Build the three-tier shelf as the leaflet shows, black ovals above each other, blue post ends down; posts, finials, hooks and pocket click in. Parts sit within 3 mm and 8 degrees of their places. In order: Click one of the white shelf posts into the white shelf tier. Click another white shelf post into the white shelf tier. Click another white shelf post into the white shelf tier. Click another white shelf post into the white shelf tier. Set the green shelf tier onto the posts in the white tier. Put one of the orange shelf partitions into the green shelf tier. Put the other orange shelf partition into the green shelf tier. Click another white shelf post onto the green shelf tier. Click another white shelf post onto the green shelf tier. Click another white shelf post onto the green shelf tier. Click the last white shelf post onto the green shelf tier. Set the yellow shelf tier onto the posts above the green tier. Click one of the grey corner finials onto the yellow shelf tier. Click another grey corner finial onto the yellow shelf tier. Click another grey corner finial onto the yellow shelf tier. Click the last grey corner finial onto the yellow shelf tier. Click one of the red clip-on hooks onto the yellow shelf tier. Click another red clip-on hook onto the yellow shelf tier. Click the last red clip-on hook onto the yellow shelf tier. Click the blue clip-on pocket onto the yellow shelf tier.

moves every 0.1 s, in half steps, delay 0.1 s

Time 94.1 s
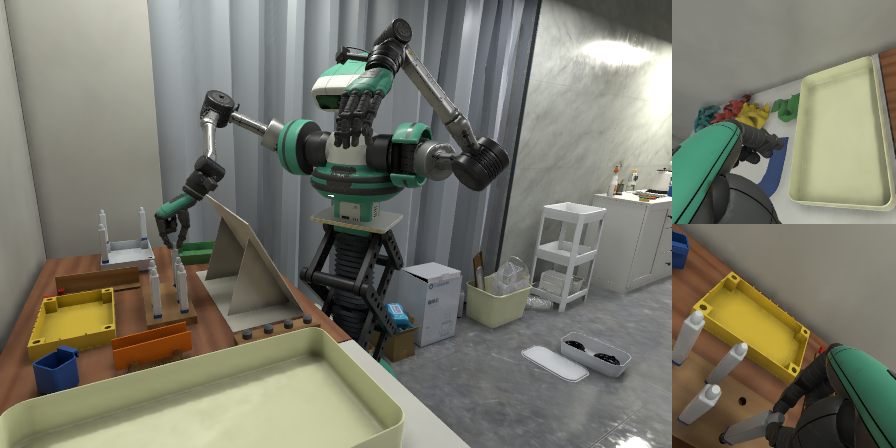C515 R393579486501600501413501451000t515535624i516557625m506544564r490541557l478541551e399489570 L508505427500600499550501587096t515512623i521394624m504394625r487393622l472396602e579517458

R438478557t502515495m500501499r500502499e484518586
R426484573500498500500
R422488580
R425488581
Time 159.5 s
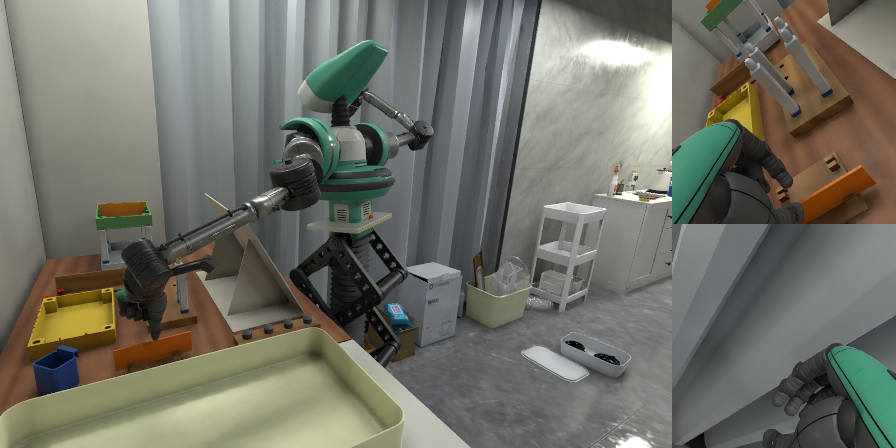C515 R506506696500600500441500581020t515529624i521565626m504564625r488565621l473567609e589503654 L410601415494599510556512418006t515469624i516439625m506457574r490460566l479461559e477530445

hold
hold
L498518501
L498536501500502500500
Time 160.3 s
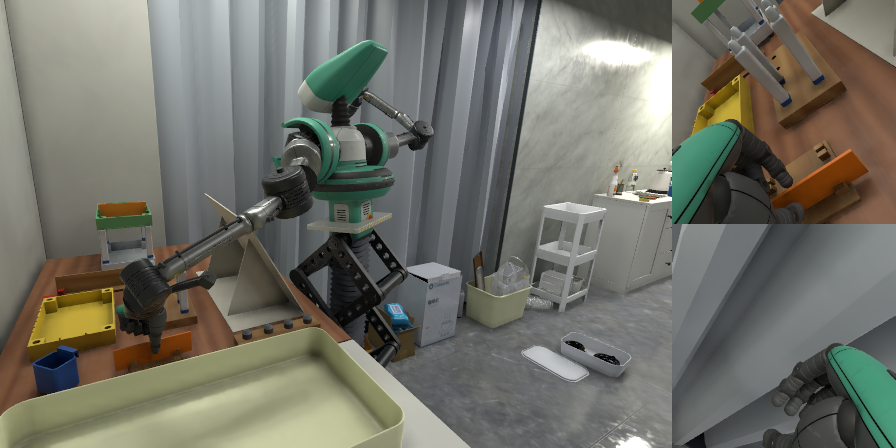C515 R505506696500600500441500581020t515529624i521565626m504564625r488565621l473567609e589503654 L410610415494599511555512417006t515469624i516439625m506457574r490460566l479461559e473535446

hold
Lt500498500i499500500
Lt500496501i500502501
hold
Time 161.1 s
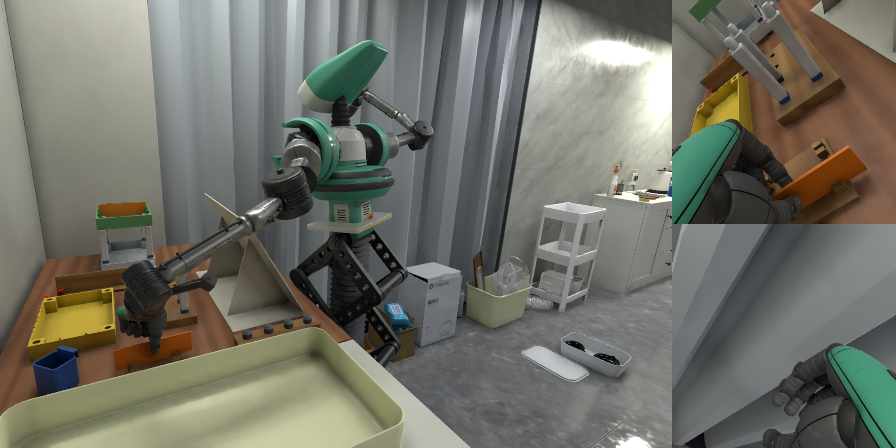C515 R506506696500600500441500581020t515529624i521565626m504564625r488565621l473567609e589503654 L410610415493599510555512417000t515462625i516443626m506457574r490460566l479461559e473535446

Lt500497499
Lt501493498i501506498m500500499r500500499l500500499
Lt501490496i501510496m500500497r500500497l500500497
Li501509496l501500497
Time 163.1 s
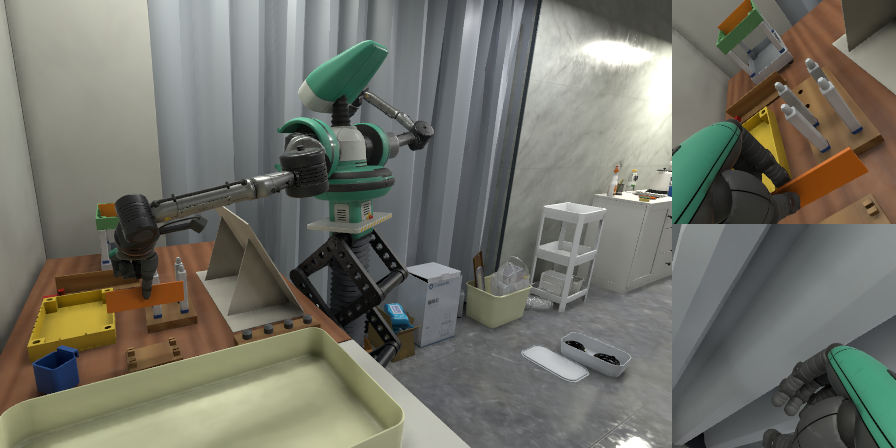C515 R506506696500600500441500581020t515529624i521565626m504564625r488565621l473567609e589503654 L402583426494599510554511416000t515459625i516446626m506455563r490458556l478458551e481523445

L443440583
L441446587501502502500
L438450589
L437454592
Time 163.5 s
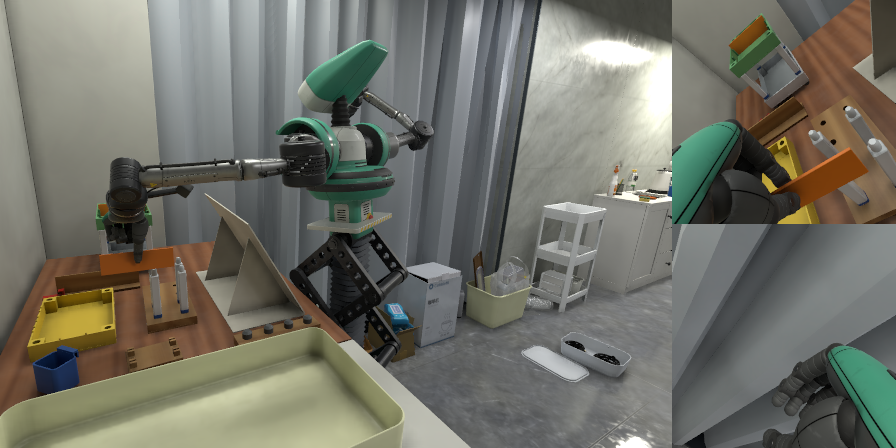C515 R506506696500600500441500581020t515529624i521565626m504564625r488565621l473567609e589503654 L391571442494599509553511416000t515459625i516446626m506455563r490458556l478458551e481519444

L439458594
L439464594
L437466595
L438468597501502502500
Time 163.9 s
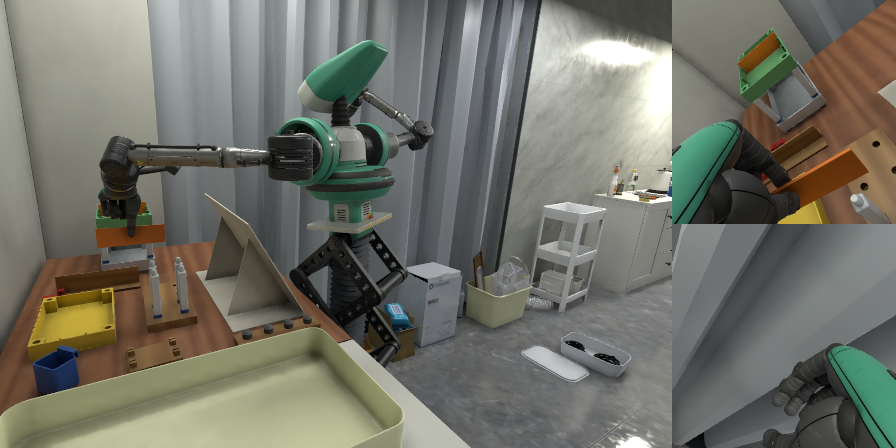C515 R506506696500600500441500581020t515529624i521565626m504564625r488565621l473567609e589503654 L378563461494599510553511416000t515459625i516446626m506455563r490458556l478458551e474516444

L439472598
L439474598
L436476598
L438478599
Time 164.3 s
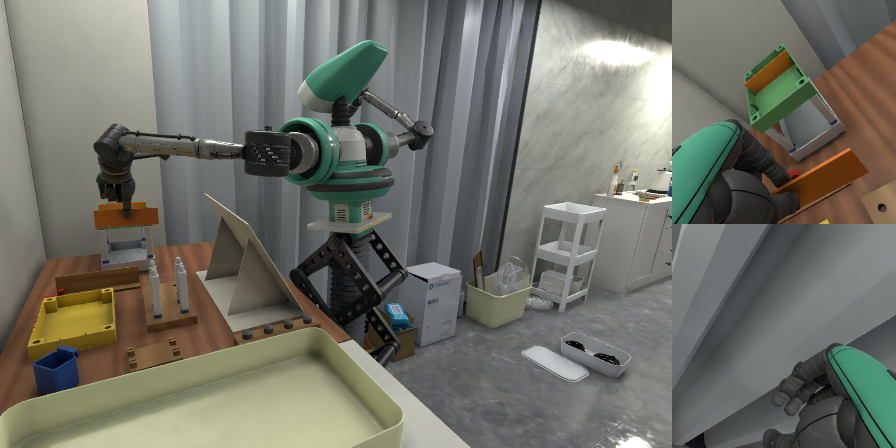C515 R506506696500600500441500581020t515529624i521565626m504564625r488565621l473567609e589503654 L365557481494599510552512415000t515459625i516446626m506455563r490458556l478458551e462515445

L438480599
L438482599501502502500
L439486601
L439488601
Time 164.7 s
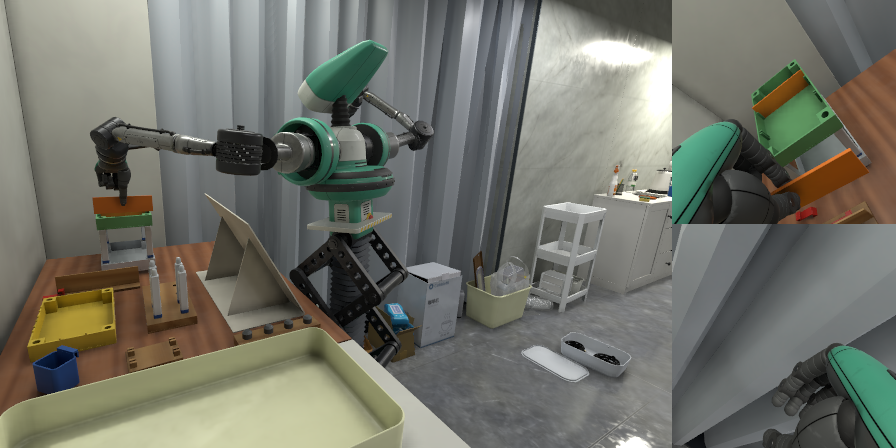C515 R506506696500600500441500581020t515529624i521565626m504564625r488565621l473567609e589503654 L352553501494599510551512415000t515459625i516446626m506455563r490458556l478458551e446515449

L440490603
L439494601500500500500
L440498603
L442506602
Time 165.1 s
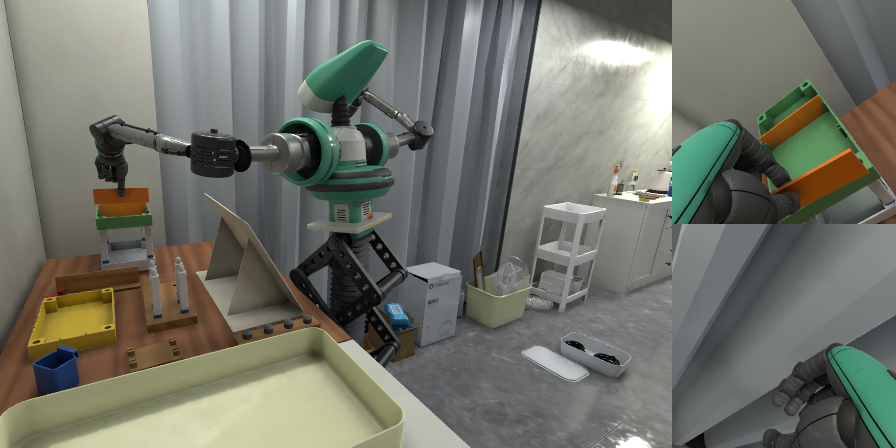C515 R506506696500600500441500581020t515529624i521565626m504564625r488565621l473567609e589503654 L341551519494599510551512415000t515459625i516446626m506455563r490458556l478458551e429517459

L444514598
L452526582
L467536554
L482532527500500503500
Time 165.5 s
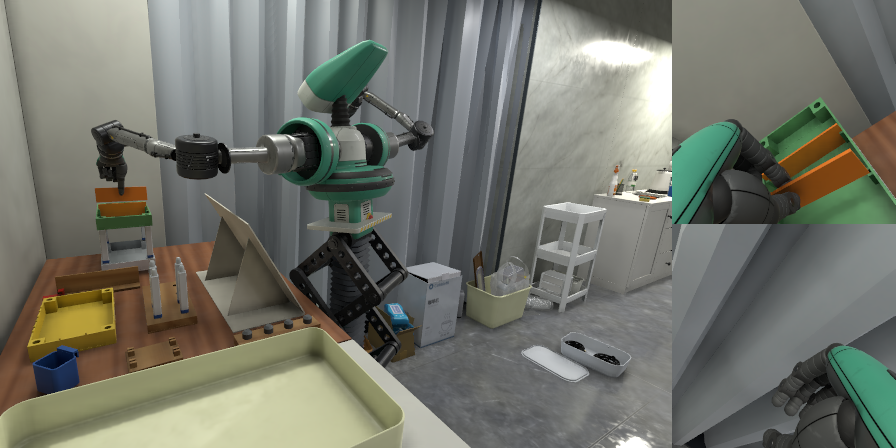C515 R505506696500600500441500581020t515529624i521565626m504564625r488565621l473567609e589503654 L329555540495599510551512415000t515459625i516446626m506455563r490458556l478458551e415520473

L496516508
L500504500
hold
hold
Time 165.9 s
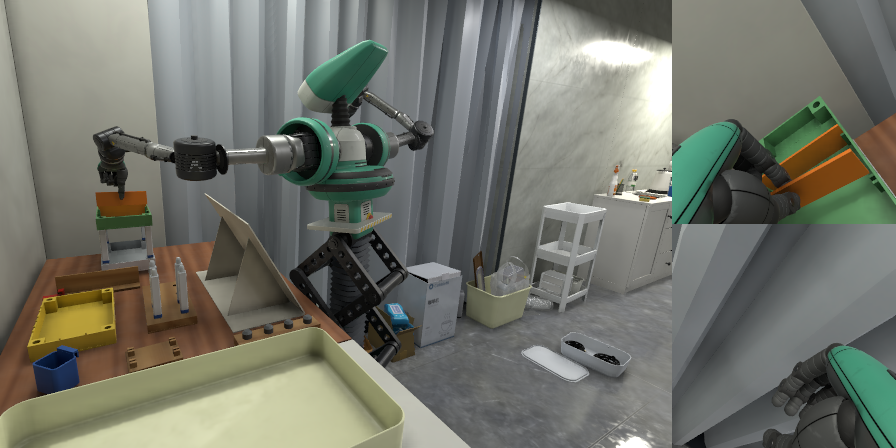C515 R506506696500600500441500581020t515529624i521565626m504564625r488565621l473567609e589503654 L328558542494599510551512415000t515459625i516446626m506455563r490458556l478458551e413522476

L500502503492498499500e495488506
L499506506481496497500
L497510509473494497500
L497512509472492495500
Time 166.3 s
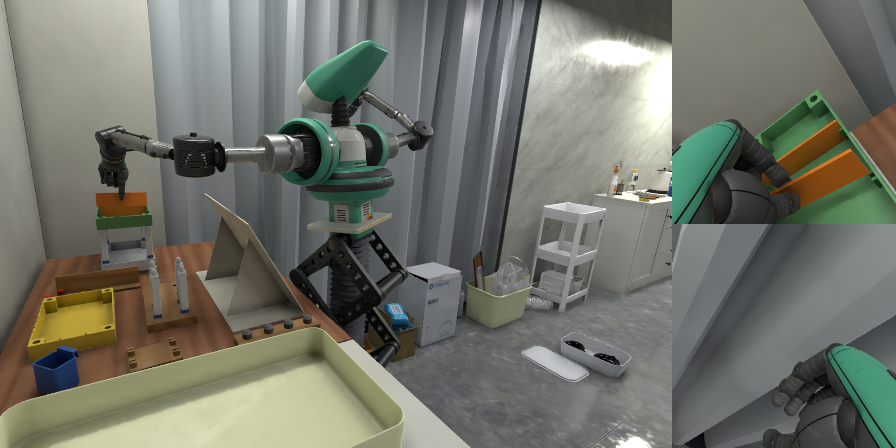C515 R506506696500600500441500581020t515529624i521565626m504564625r488565621l473567609e588503654 L327559542495600504552507415000t515459625i516446626m506455563r490458556l478458551e412520477

L497512507479494498500
L500510503489496498500
L500512500
L501512502497500500500
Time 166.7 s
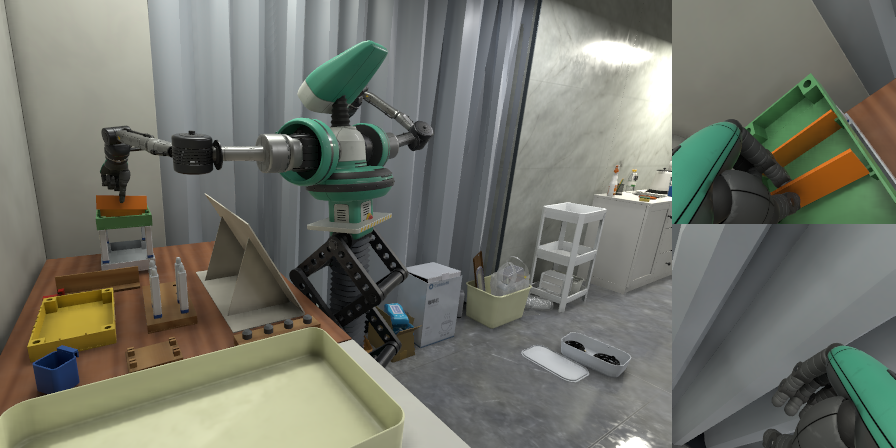C515 R505506696500600500441500581020t515529624i521565626m504564625r488565621l473567609e588503654 L327562543498599490556493417000t515459625i516446626m506455563r490458556l478458551e409519482

L503510500
L504504502
L504502502502500499500t503490497r500499500
hold
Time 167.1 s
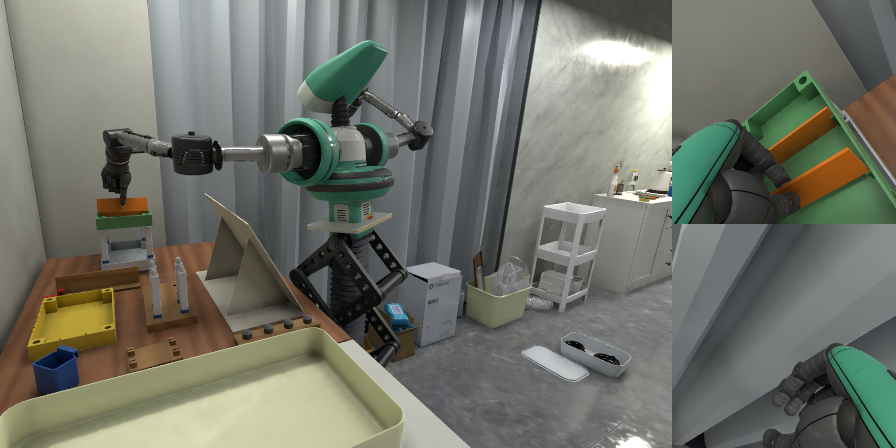C515 R505506696500600500441500581020t515529624i521565626m504564625r488565621l473567609e588503654 L327564543498599489556492417000t515459625i516446626m506455563r490458556l478458551e409519482

L502502499503500498500
L500504497504498495500
L499506498503498493500
L499506498503498493500
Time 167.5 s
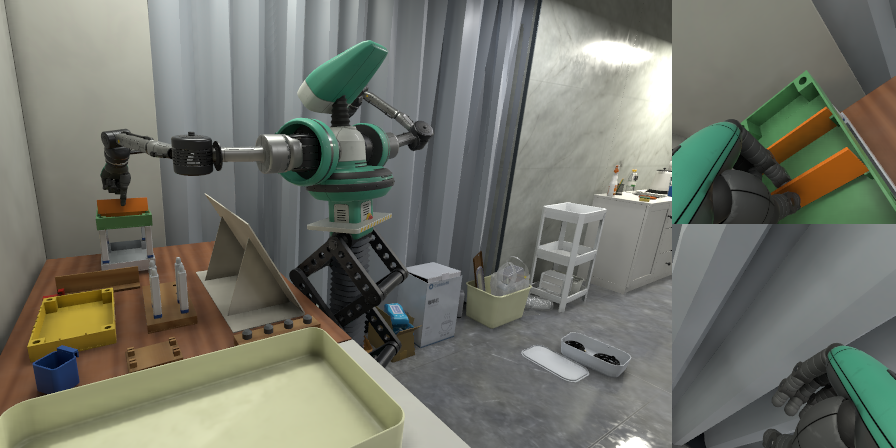C515 R505506696500600500441500581020t515529624i521565626m504564625r488565621l473567609e588503654 L328564543500600491556492417000t515459625i516446626m506455563r490457556l478458551e409520482

L497508500
L497510500502498496500
L498510501
L497510502
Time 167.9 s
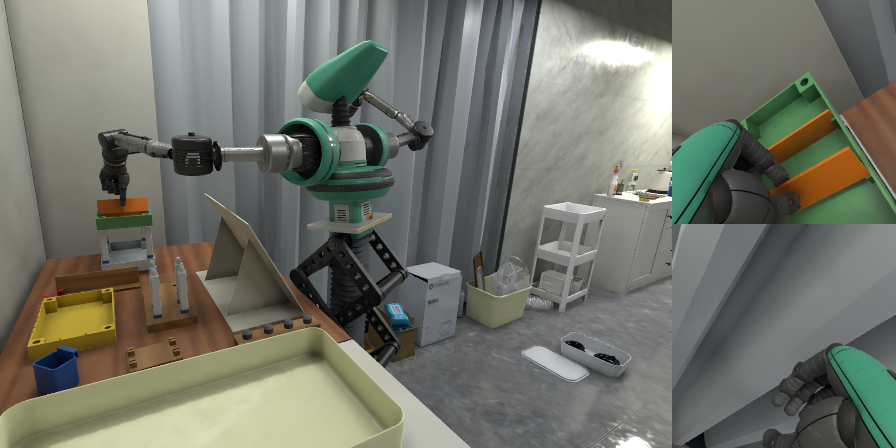C515 R506506696500600500441500581020t515529624i521565626m504564625r488565621l473567609e588503654 L327565544503600493557492418000t515459625i516446626m506455563r490457556l478458551e409520483

L495510503
L497510502
L498510501501500502500
L499508498505500504500
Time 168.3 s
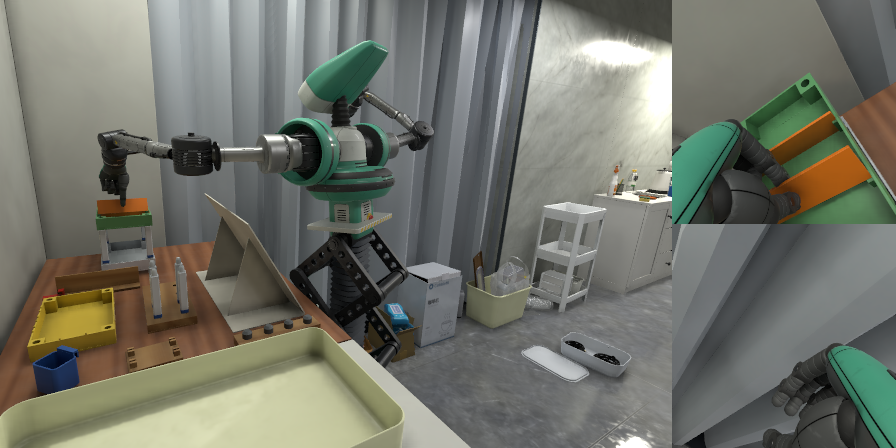C515 R506506696500600500441500581020t515529624i521565626m504564625r488565621l473567609e588503654 L327565544503600493557492418000t515459625i516446626m506455563r490457556l478458551e408520485

L501506494512500506500
L503506491516502509500
L504506488518500512500
L505508487520500511500
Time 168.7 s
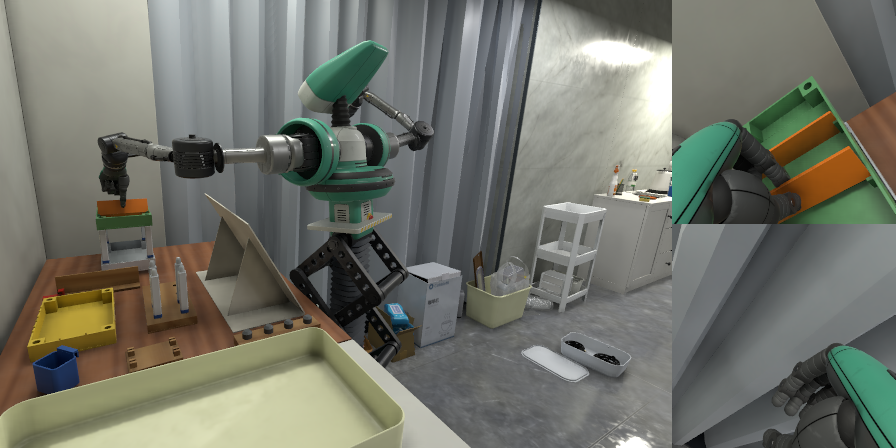C515 R506506696500600500441500581020t515529624i521565626m504564625r488565621l473567609e588503654 L327565544498600501557502418000t515460625i516446626m506455563r490457556l478458551e410521481

L505508487520500511500
L504506488518500509500
L504502492513500508500
L502504496
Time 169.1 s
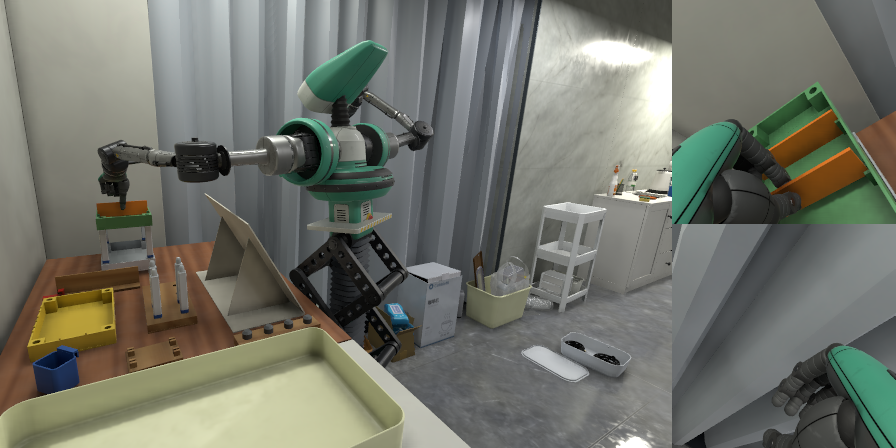C515 R505506696500600500441500581020t515529624i521565626m504564625r488565621l473567609e588503654 L328567542491599513556516419000t515460625i516446626m506455563r490457556l478458551e415523473

L502504499503500500500
hold
hold
hold
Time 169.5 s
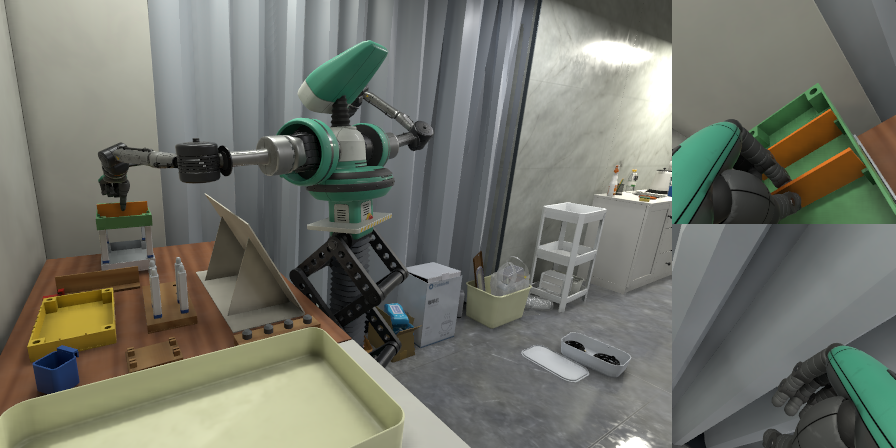C515 R506506696500600500441500581020t515529624i521565626m504564625r488565621l473567609e588503654 L328567542490598515556518419000t515460625i516446626m506455563r490457556l478458551e416523472

hold
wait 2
L501498502
hold
hold
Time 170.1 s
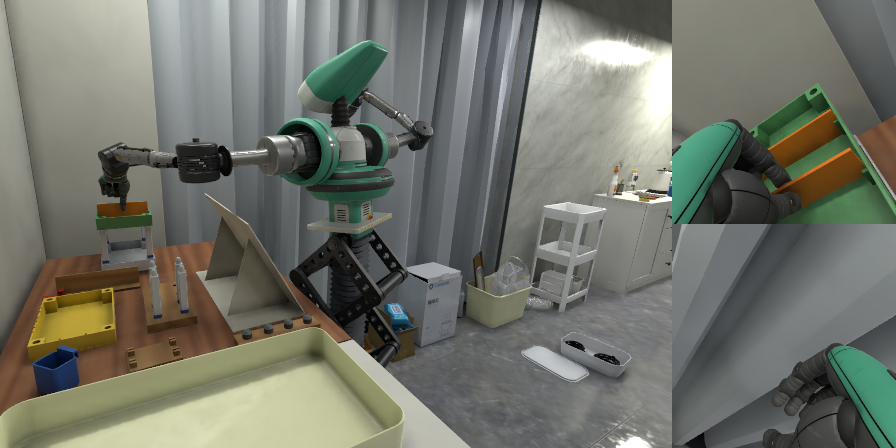C515 R505506696500600500441500581020t515529624i521565626m504564625r488565621l473567609e588503654 L328567542490598515556518419000t515460625i516446626m506455563r490457556l478458551e416523472

L502500499
hold
L500502500
L498508501497500500500
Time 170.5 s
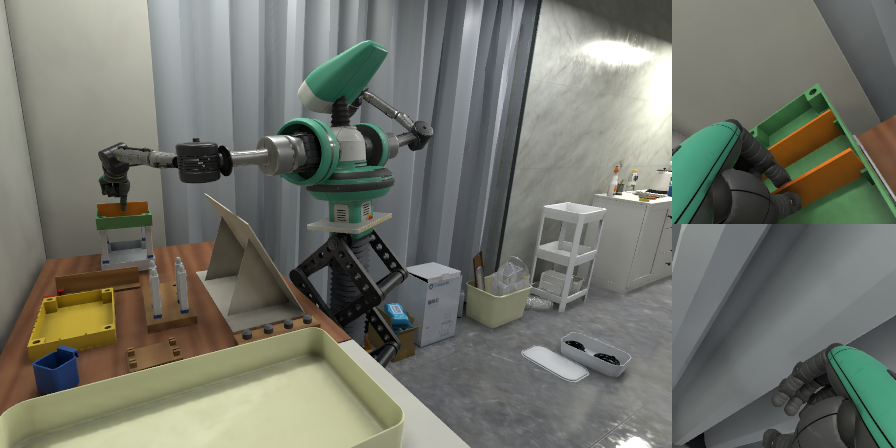C515 R506506696500600500441500581020t515529624i521565626m504564625r488565621l473567609e588503654 L328567542490598515556518419000t515460625i516446626m506455563r490457556l478458551e416523472

L500516503494502499500
L500520503493502497500
L498518501
L500512500497500500500
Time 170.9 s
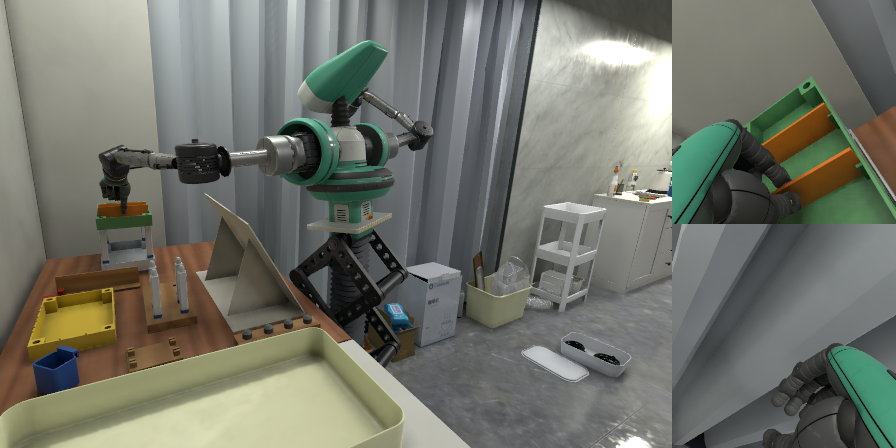C515 R506506696500600500441500581020t515529624i521565626m504564625r488565621l473567609e588503654 L328570542491599512555515418000t515460625i516446626m506455563r490457556l478458551e415524473

hold
hold
hold
Lt501493498i501507498
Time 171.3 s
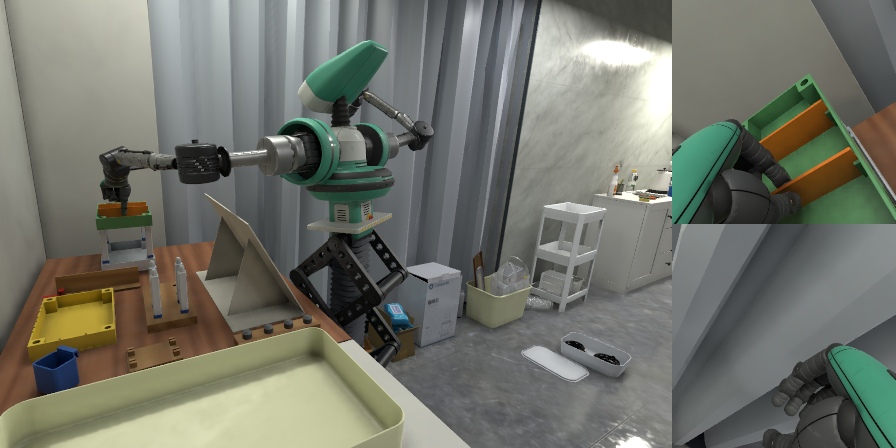C515 R506506696500600500441500581020t515529624i521565626m504564625r488565621l473567609e588503654 L328571542492599511555514418000t515459625i516446626m506455563r490457556l478458551e415524473

Lt500498499i500502499
L500502500t500501500i500499500
Lt500501500i500499500
Lt501502500i500498500
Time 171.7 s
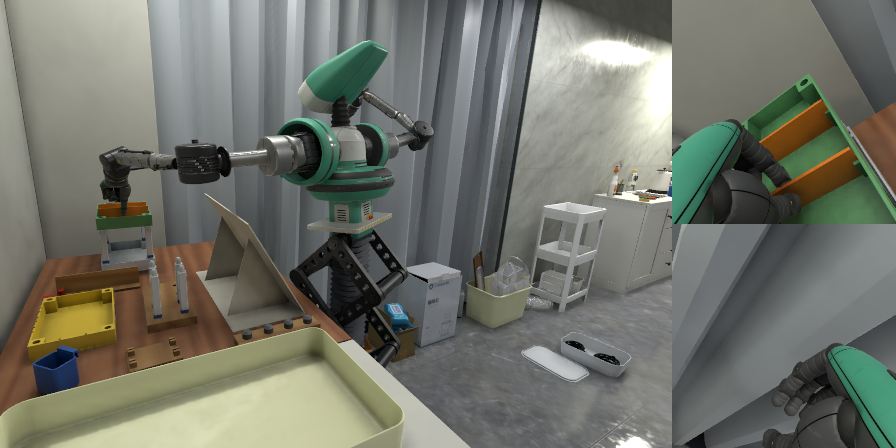C515 R506506696500600500441500581020t515529624i521565626m504564625r488565621l473567609e588503654 L328571542492599511555514418000t515461625i516445626m506455563r490457556l478458551e415524473

Lt501503500i500498500
Lt500506500i499494500m500500502r500501501l500501501
Lt500510500i499490500m500499504r500502504l500500503
Lm500501505l500501504
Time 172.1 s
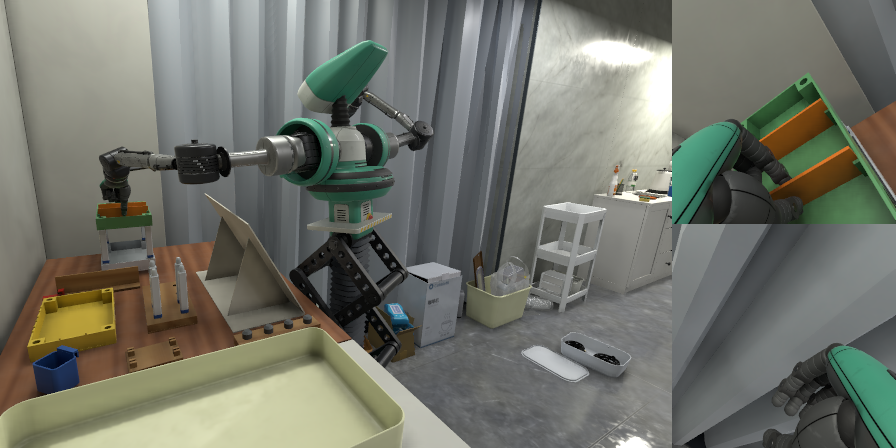C515 R505506696500600500441500581020t515529624i521565626m504564625r488565621l473567609e588503654 L328572542492599511555514418000t516464625i516443626m506455563r490457556l478458551e415524474

Lm500502507r500501507l501502506
Lt500502499m500502506
Li500500499m500499503r500500504l500501502
Lm500500502r500500502l500500502
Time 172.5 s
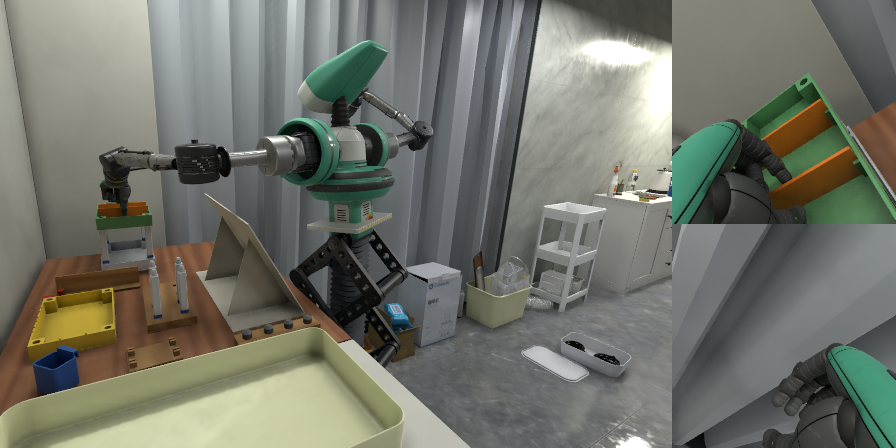C515 R506506696500600500441500581020t515529624i521565626m504564625r488565621l473567609e588503654 L328572542492599511555514418011t515472625i515434626m506456571r490459564l479460557e415524474

Lm500500502r500500502
Lm500501503
hold
Ll501501501
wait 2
Rt500499500i500502500
Rt500491502i499512502m500494496r500495498l500499500
Rt500476502i497527502m501482477r501482485l503487494
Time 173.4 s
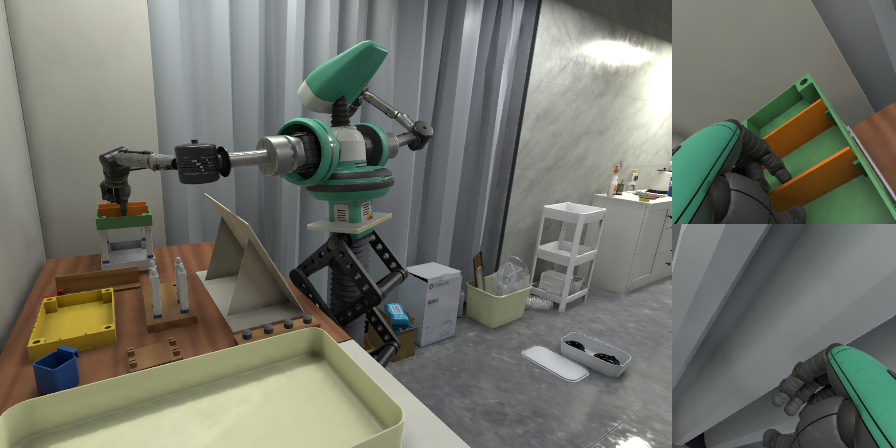C515 R506506696500600500441500581020t515529624i521565626m504564625r488565621l473567609e588503654 L328572542492599511555514418011t515472624i516435625m506457574r490459566l479461560e415524474

Rt500465499i495535498m502480461r502476466l506476480
Rt501468497i496528496m502488458r502481452l506474462
Ri497515496m501499474r501493462l503486461
Rt500491498m500500487r501499482l501496471
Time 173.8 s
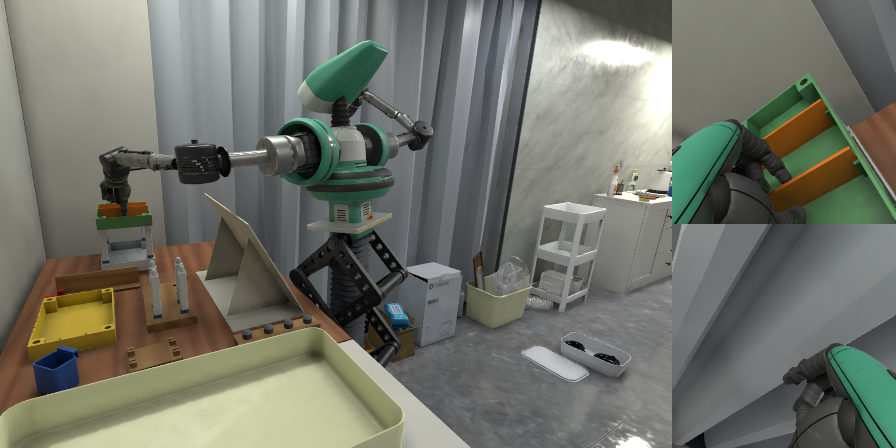C515 R506506696500600500441500581058t515497625i516598626m506543587r490540588l478543589e588503654 L328572542492599511555514418011t515472624i516435625m506457574r490459566l479461560e415524474

Rr500500496l500500490
Rm500499498r500500498
Rr500500498l500500498 L500486500
Rl500501497 L500464500
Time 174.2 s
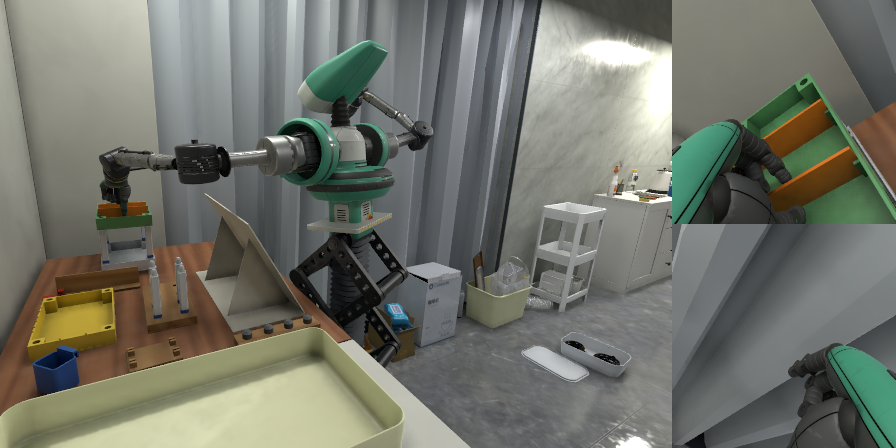C515 R506506696500600500441500581071t515488623i515605624m506543575r490539569l479538563e588503654 L328572542492599511555514418011t515472624i516435625m506457574r490459566l479461560e415524474

Rr500501499 L504448495499498498500
Rr500501499 L511450488499492498500
L523462470499484498500
L540474445496474498500
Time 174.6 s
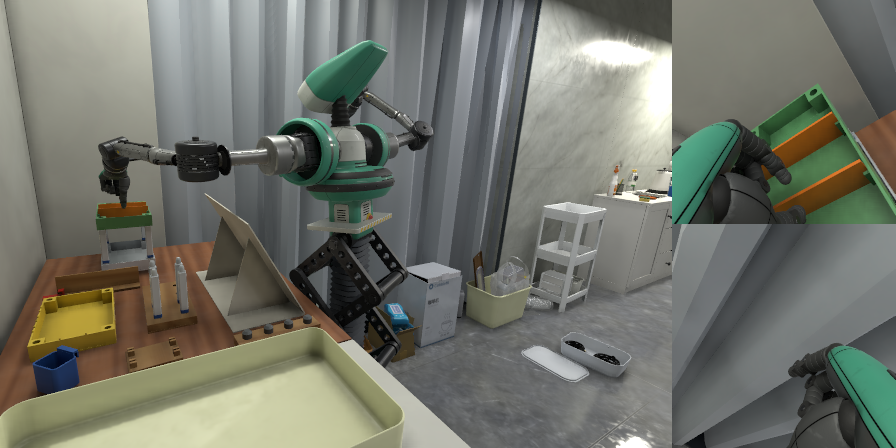C515 R505506696500600500441500581071t515488623i515605624m506543575r490540567l479539560e588503654 L329563541492599511557513419011t515472624i516435625m506457574r490459566l479461560e416522472

Rr500500499 L553486426495468496500
L561496419497464495500
L561502419497464495500
L561506419495464493500
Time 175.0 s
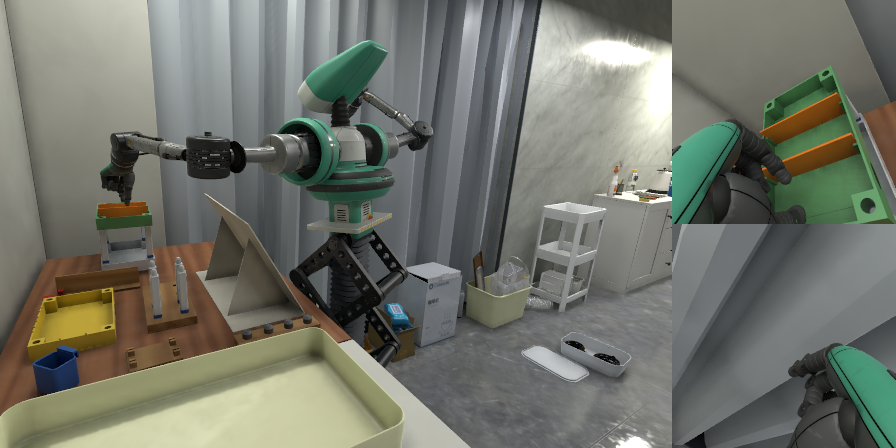C515 R506506696500600500441500581071t515488623i515605624m506543575r490540566l479539560e588503654 L338560528492599507573510433011t515472624i516435625m506457574r490459566l479461560e428518460

L561508419497464492500
L561512419497464492500e579484460
L559516417497464492500e583484465
L559516417498464494500e578488472
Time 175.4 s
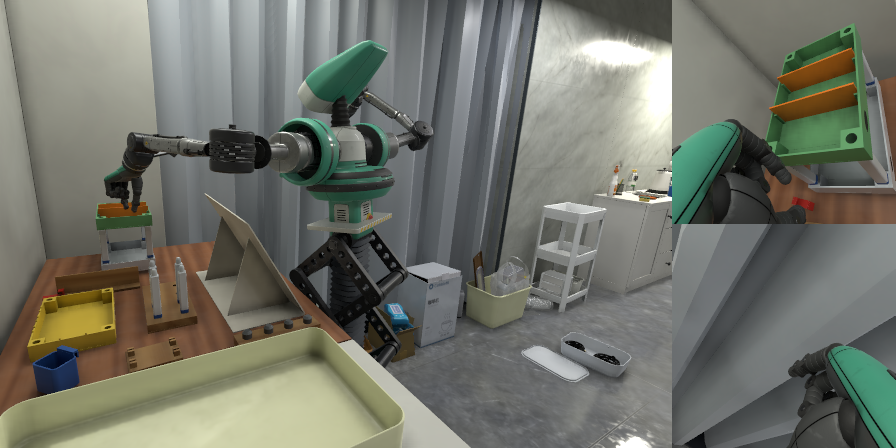C515 R505506696500600500441500581071t515488623i515605624m506543575r490540566l479539560e588503654 L351562511494600503588506453011t515472624i516435625m506457574r490459566l479461560e444514450

L561522419497466492500
L557522424498466494500
L550526431498470494500
L537522448499476496500
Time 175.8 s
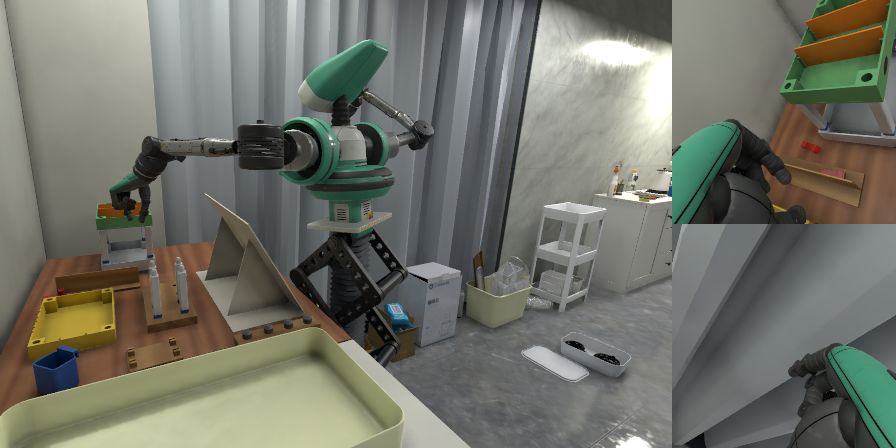C515 R506506696500600500441500581071t515488623i515605624m506543575r490540566l479539560e589503654 L363566495498600501597502477011t515472624i516435625m506457574r490459566l479461560e460511445

L523516470499484496500
L508508487
hold
hold
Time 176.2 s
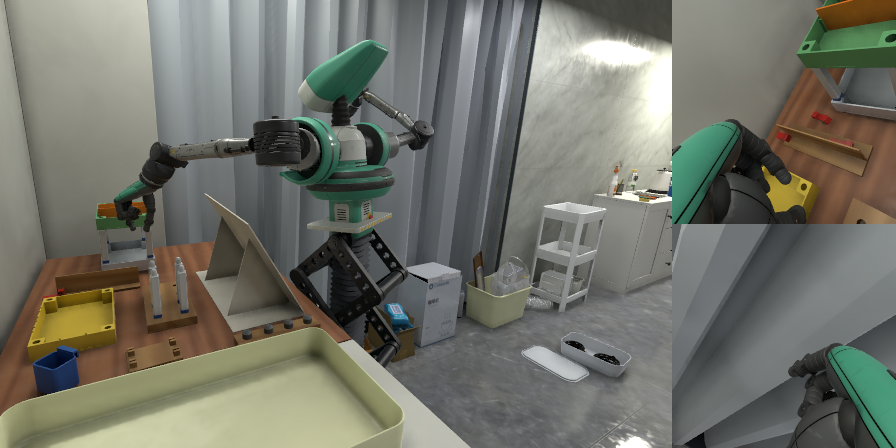C515 R506506696500600500441500581071t515488623i515605624m506543575r490540566l479539560e589503654 L369569488500600501599500489011t515472624i516435625m506457574r490459566l479461560e467509445

hold
hold
B500500504
B500500512
B499499523
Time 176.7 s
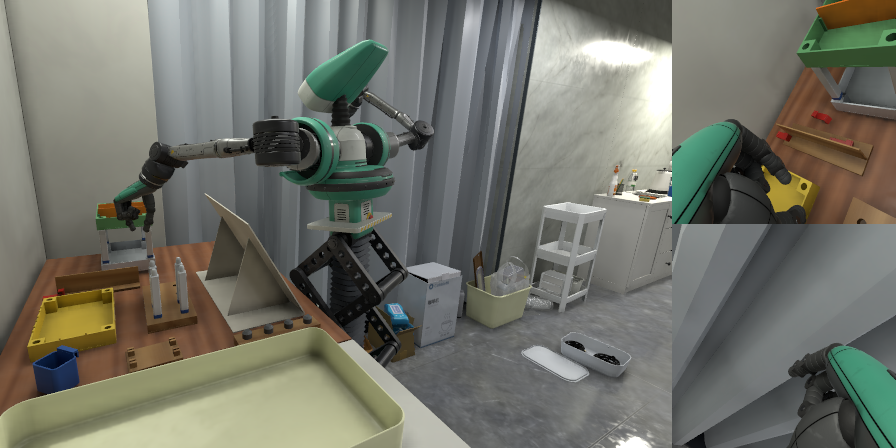C515 R505506696500600500441500580071t515488623i515605624m506543575r490540566l479539560e588503654 L369569487500600500599500489011t515472624i516435625m506457574r490459566l479461560e467509445

B499499533
B499499543
B499499551
B498498559
